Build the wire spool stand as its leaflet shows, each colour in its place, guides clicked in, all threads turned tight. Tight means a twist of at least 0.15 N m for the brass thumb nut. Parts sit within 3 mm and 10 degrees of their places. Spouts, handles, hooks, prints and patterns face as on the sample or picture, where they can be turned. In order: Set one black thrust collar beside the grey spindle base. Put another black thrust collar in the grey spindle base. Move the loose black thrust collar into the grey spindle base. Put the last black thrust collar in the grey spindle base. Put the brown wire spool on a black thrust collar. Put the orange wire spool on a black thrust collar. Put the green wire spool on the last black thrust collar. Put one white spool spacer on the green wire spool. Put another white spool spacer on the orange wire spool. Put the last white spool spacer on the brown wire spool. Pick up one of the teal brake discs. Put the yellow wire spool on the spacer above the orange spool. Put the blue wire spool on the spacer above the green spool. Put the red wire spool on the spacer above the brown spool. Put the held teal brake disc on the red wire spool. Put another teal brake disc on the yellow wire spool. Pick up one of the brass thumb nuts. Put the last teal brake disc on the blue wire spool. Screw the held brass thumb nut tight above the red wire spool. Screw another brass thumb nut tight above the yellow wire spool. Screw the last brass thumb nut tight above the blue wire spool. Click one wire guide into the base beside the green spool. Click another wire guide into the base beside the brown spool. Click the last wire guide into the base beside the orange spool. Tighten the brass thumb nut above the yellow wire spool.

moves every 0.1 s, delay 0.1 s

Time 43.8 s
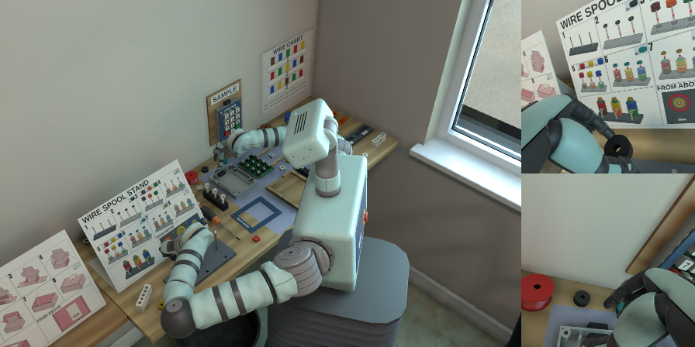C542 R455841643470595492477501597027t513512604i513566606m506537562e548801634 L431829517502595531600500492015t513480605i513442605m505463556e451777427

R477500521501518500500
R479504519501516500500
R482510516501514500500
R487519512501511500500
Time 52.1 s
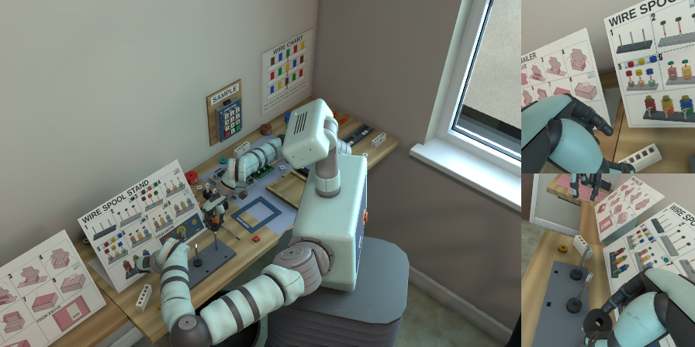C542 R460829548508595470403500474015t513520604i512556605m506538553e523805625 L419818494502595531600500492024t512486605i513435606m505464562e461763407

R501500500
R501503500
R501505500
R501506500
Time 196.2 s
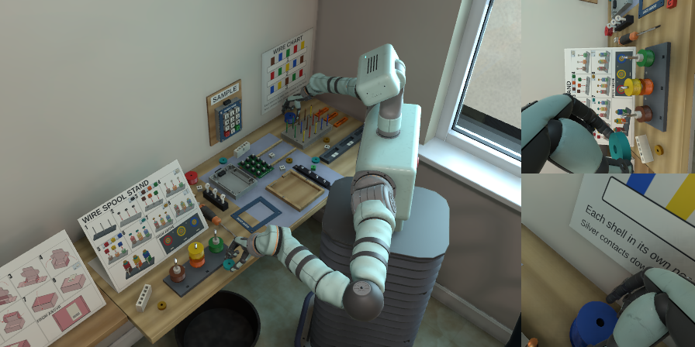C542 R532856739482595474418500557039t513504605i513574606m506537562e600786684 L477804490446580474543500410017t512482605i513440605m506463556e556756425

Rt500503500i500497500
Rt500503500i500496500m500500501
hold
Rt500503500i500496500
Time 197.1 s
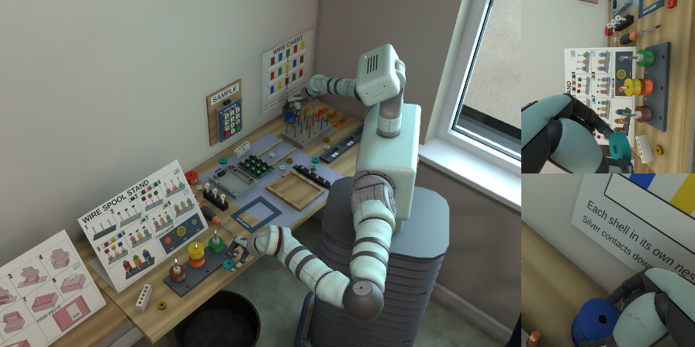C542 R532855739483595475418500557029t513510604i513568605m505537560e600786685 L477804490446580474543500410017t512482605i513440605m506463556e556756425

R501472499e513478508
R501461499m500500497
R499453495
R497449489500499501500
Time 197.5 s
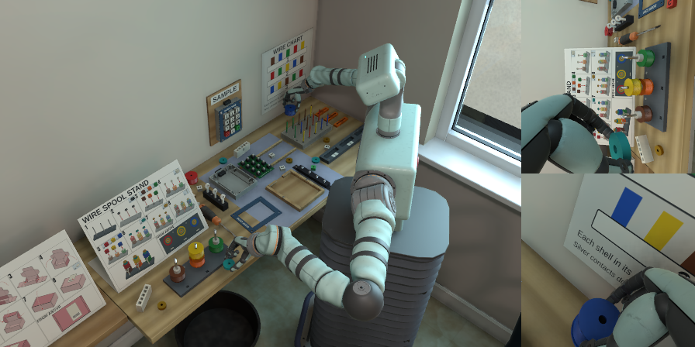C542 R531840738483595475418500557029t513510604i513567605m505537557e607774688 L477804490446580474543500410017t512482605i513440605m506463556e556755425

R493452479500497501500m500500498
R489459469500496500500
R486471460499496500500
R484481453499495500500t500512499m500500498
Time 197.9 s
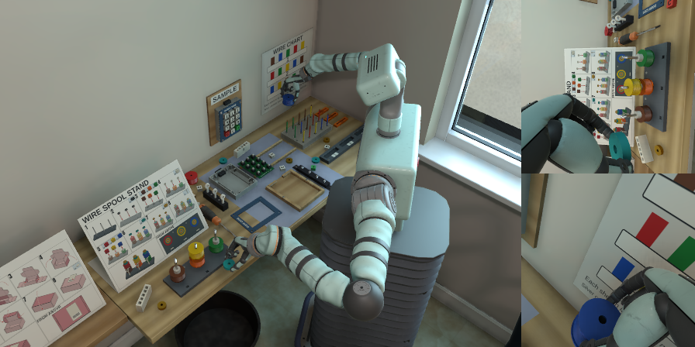C542 R527823726484595475416500554029t513510604i513567605m505537555e613756690 L477804490446580474543500410017t512482605i513440605m506463556e556755425

R482489451499494500500
R482495450499494500500
R481497450500495501500
R481497450500495501500
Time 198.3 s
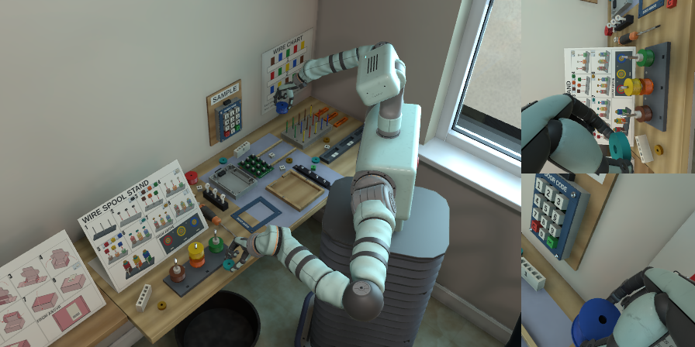C542 R519821704486595474412500547029t512510605i513567605m505537553e611750690 L477804490446580474543500410017t512482605i513440605m506463556e556755425

R482498449499494500500
R482498450499494500500
R482497450500495500500
R482498450500495500500
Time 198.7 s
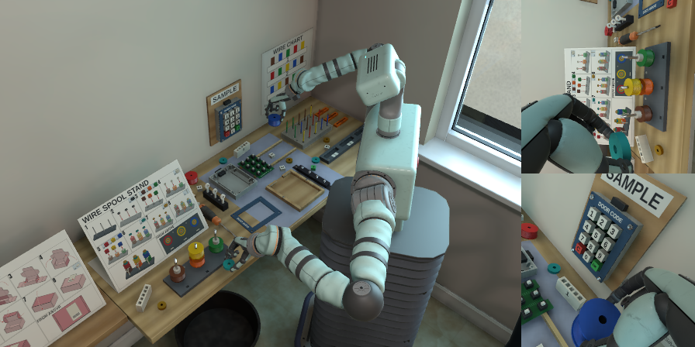C542 R510821682488595472408500539029t512510605i513567605m505537553e607754691 L477804490446580474543500410017t512482605i513440605m506463556e556755425

R482498451499495501500
R482498451499495501500
R483498450500494500500
R483498451500494500500
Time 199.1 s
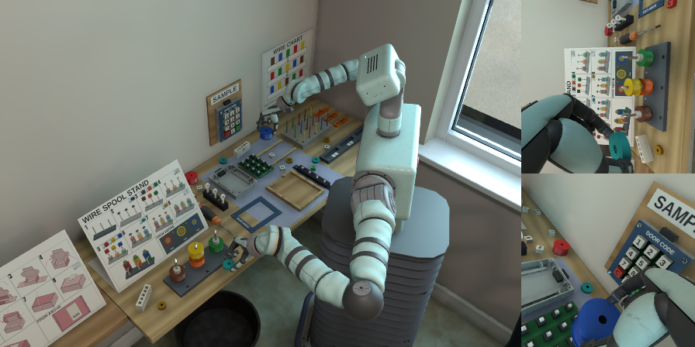C542 R502821660490595471405500532029t512510605i513567605m505537553e598766690 L477804490446580474543500410017t512482605i513440605m506463556e556755425

R482498451499495500500
R482498450499495500500
R483498450500495500500
R483498451500495501500
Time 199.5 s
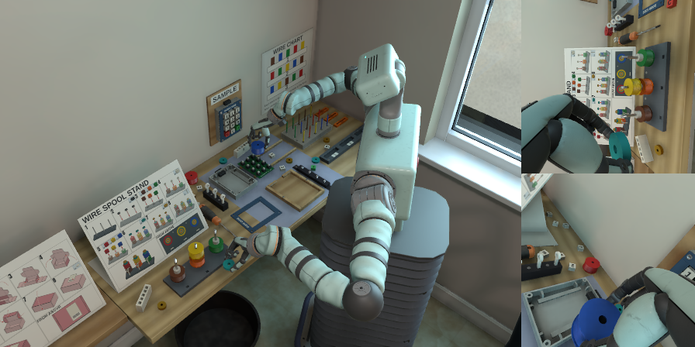C542 R494821638493595471403500524029t512510605i513567605m505537553e583777686 L477804490446580474543500410017t512482605i513440605m506463556e556755425

R483498451500494501500
R483498451500494500500
R482498451499495500500
R482498452499495500500
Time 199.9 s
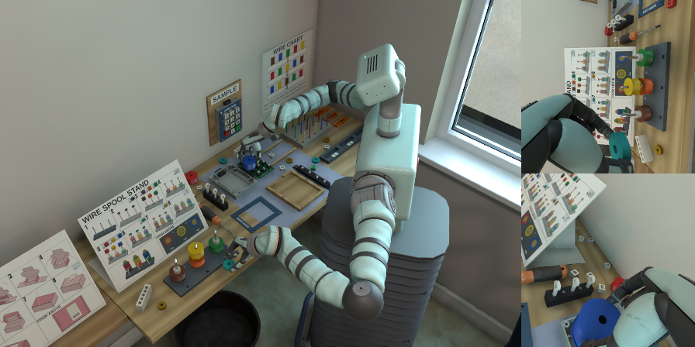C542 R486821616495595470401500516029t512510605i513567605m505537553e566785676 L477804490446580474543500410017t512482605i513440605m506463556e556755425

R483498452500495501500
R483498452500495501500
R483498451500495500500
R483498451500495500500
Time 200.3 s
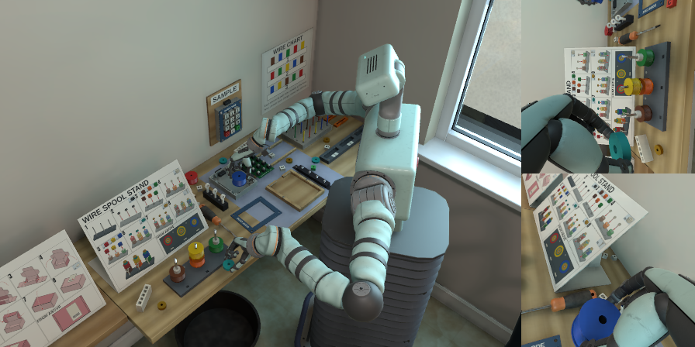C542 R477821594498595470400500508029t512510605i513567605m505537553e550789662 L477804490446580474543500410017t512482605i513440605m506463556e556756425

R483498452499495501500
R483497452499495501500e473498463
R483498452500495501500e474495461
R483498453500495501500
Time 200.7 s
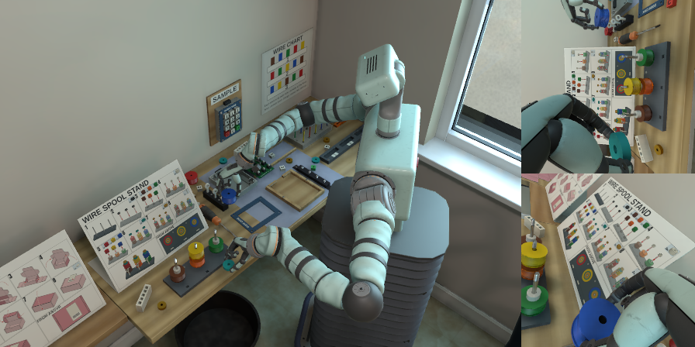C542 R469821572500595470400500500029t512510605i513567605m505537553e537788645 L477804490446580474543500410017t512482605i513440605m506463556e556756425

R483498453499495500500
R484498455499495500500
R487501463499496501500
R490506474500497501500
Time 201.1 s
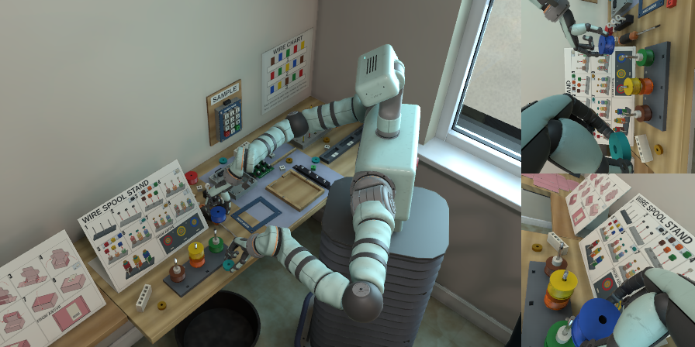C542 R462821552503595470400501493029t512510605i513567605m505537553e530785626 L477804489446580474543500410017t512482605i513440605m506463556e556756425

R495509487
R499509496499500501500
R500506501
hold
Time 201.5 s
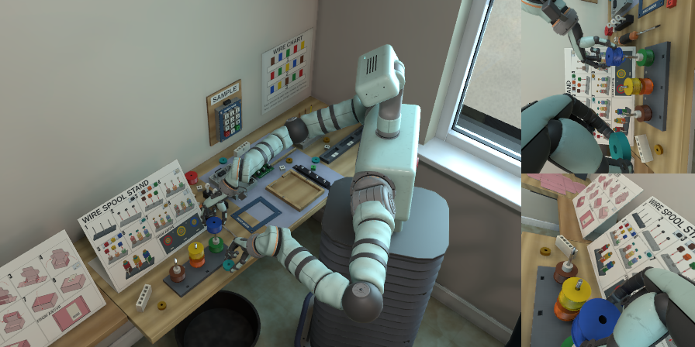C542 R460825548503595470400500491029t512510605i513567605m505537553e530786622 L477804490446580474543500410017t512482605i513440605m506463556e556756425

hold
hold
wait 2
R502498502
hold
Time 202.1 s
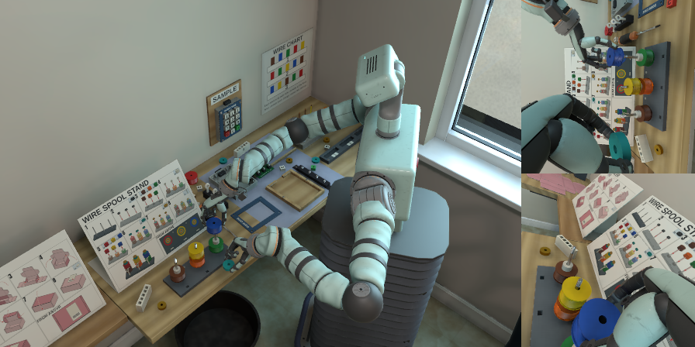C542 R460825548502595469400500491029t512510605i513567605m505537553e530787622 L477804489446580474543500410017t512482605i513440605m506463556e556756425

hold
hold
R501500501
R502502501
R502504501
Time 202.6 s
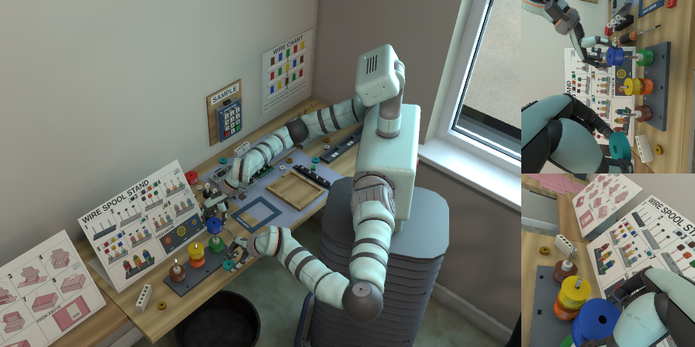C542 R461826548502595469400500491029t512510605i513567605m505537553e530787622 L477804489446580474543500410017t512482605i513440605m506463556e556756425

R501505501t502512499m500501499
R501507501
R502510501
R502517501
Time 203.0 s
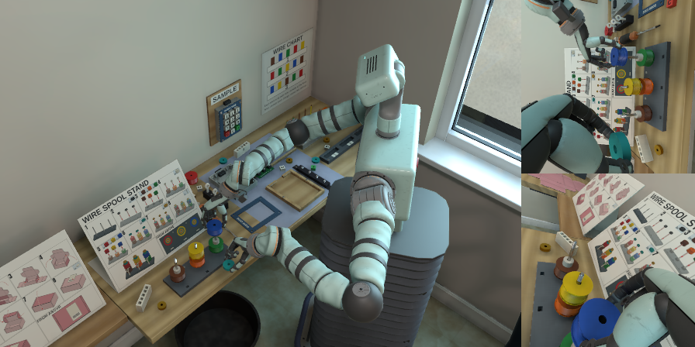C542 R461830548503595469400500491029t513510605i513567605m505538552e531789621 L477804490446580474543500410017t512482605i513440605m506463556e556756425

R501522501
R501518501
R501512501t500509499i501491499
R502506500t500503500i500497500
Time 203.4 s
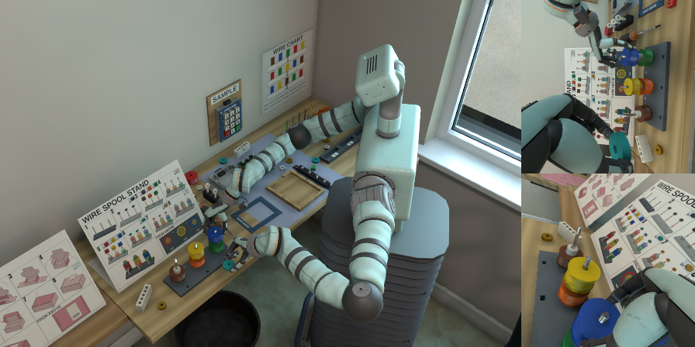C542 R461838548503595469400500491030t513510605i513567605m505538552e533792619 L477804490446580474543500410017t512482605i513440605m506463556e556756425

R501501501t500499500i500501500
R501499501t500499500i500501500
Rt500498500i500502500
Rt500498500i500502500
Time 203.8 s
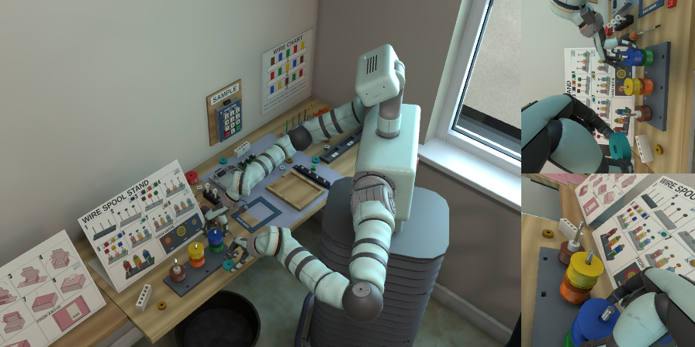C542 R461840548502595469400500491033t513508605i512570606m505538552e533792619 L477804490446580474543500410017t512482605i513440605m506463556e556756425

Rt500495500i500505500m500500502
Ri500505500m500499505
hold
R501496501t499496500i500504500m500500505
R502493501m500500505
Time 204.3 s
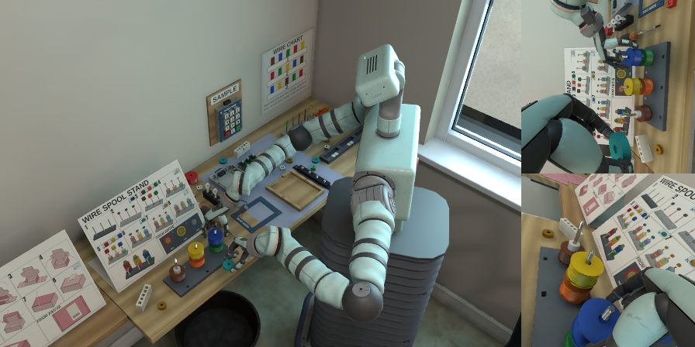C542 R461840548503595469400500491039t513504605i512575606m505537557e533792619 L477804489446580474543500410017t512482605i513440605m506463556e556756425

R502487503m500500504
R503480507m500500503e496491510
R505474512
R507471521t500501500
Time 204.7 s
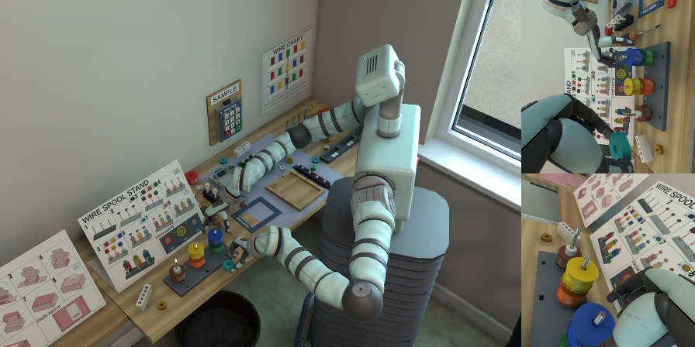C542 R461833550502595469400500491044t512501605i512577606m505537562e532789624 L477804489446580474543500410017t512482605i513440605m506463556e556755425

R508471526
R507474524
R506479519
R504486513
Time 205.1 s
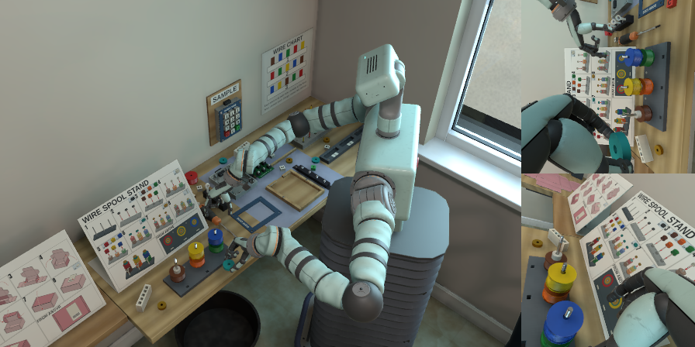C542 R464822560502595469400499492043t512501605i512577606m505537562e533787635 L477804490446580474543500410017t512482605i513440605m506463556e556755425

R503492507
R502495503
hold
hold
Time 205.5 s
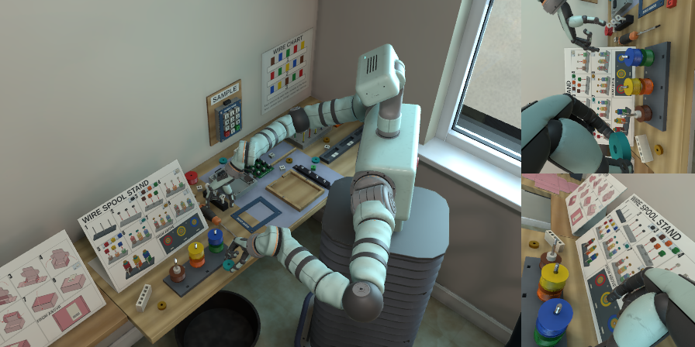C542 R465819563502595469400500491043t512501605i512577606m505537562e533786637 L477804489446580474543500410017t512482605i513440605m506463556e556756425

hold
B502504498
B505513493
B510523486
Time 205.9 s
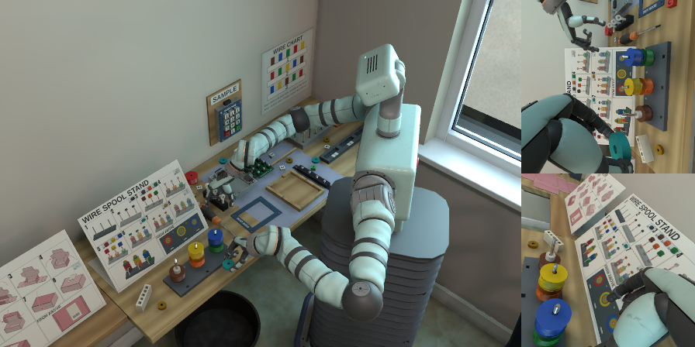C542 R464819563502595469400499492043t512501605i512577606m505537562e532786635 L476803490445580474542499409017t512482605i513440605m506463556e553755423

R499500496 B514533481
B518542477
B521549472
B524554469
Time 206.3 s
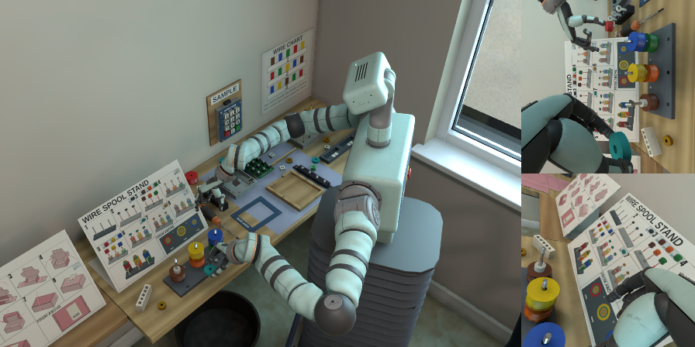C542 R452819556500595469400500499043t512501605i512577606m505537562e526786624 L458804482444580478535500406017t512482605i513440605m506463556e532755411

B525557467
B526559466
B526558466
B525556468
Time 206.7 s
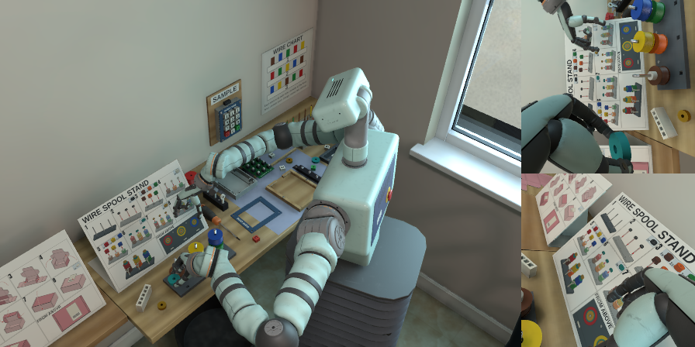C542 R435819549497595470400500510043t512501605i512577606m505537562e515786610 L433804475442580485525500403017t512482605i513440605m506463556e499755397

B523552471
B520546474
B516539477
B512530483
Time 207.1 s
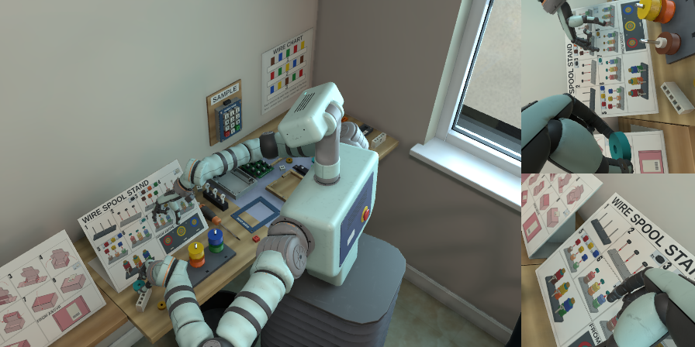C542 R420820545495595470402500518043t512501605i512577606m505537562e506786599 L412805471441580490517500402017t512482605i513440605m506463556e472755388

B509520489
B504509495
R503498502
hold
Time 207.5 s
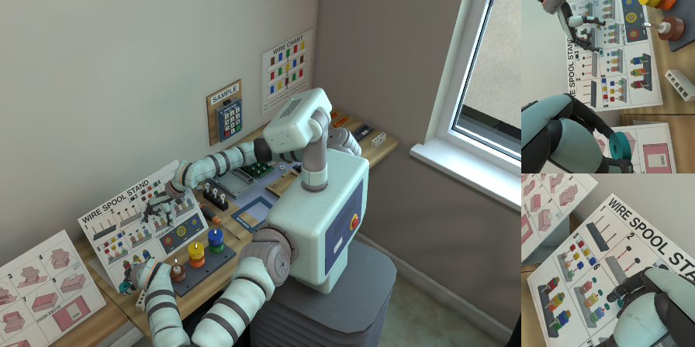C542 R416820544494595470402500520043t512501605i512577606m505537562e504786597 L407804471441580491515500401017t512482605i513440605m506463556e465755386

hold
hold
hold
hold
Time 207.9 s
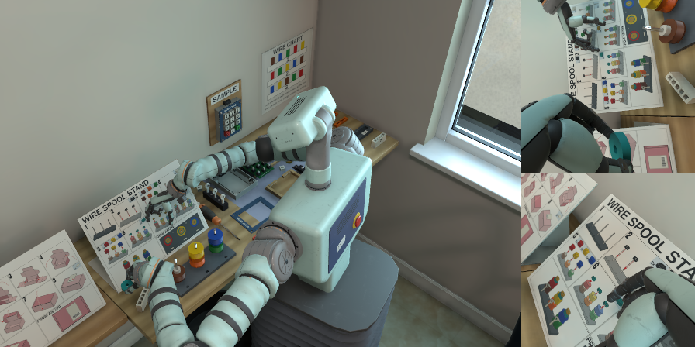C542 R417819544494595470402500520043t512501605i512577606m505537562e503786596 L408804471441580491515500401017t512482605i513440605m506463556e465755386

hold
hold
R503492501
R503487502500501500500
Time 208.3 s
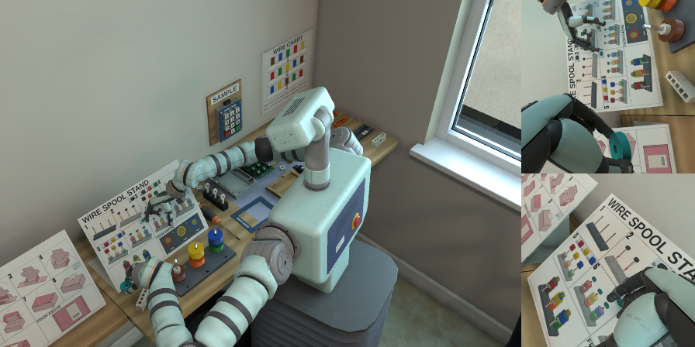C542 R417818544494595470402500520043t512501605i512577606m505537562e503785596 L408804471441580491515500401017t512482605i513440605m506463556e465755386

R508488507500503500500
R514491513500506500500
R523498522500509500500
R531504530500512500500
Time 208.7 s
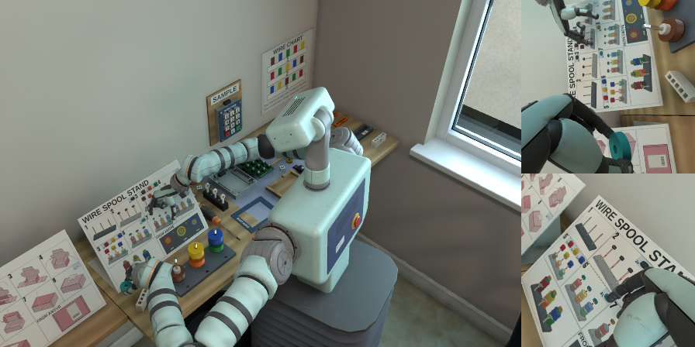C542 R422815550491595471404500529043t512501605i512577606m505537562e508786602 L408804471441580491515500401017t512482605i513440605m506463556e465755386

R535506534500514500500
R536507536500515500500
R536508537500515500500
R537508536500515499500
